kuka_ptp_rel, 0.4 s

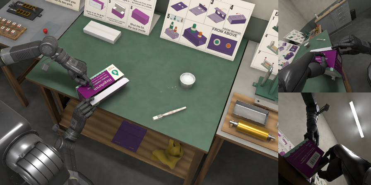R joints 1 9 -54 83 51 72 -67, 399 -26 862, 99 -15 -5, 7 13 99, 28, tips 15 17 124, 15 76 125, 6 44 74, -10 40 66, -21 39 60. L joints 46 38 -50 104 75 -64 -19, 441 80 890, -3 -13 -99, -39 91 -10, 0, tips 33 -78 94, 29 -110 121, 5 -40 64, -10 -38 58, -22 -37 55. Torso joints 312. Base. Camera -91 -622 1976, 48 34 -81, 59 -81 1

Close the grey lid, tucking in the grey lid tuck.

R: PTP_REL {A1 0.08, A2 -0.22, A3 -0.02, A4 -0.06, A5 -0.02, A6 -0.09, A7 -0.14}
R: GRIP(28.5)
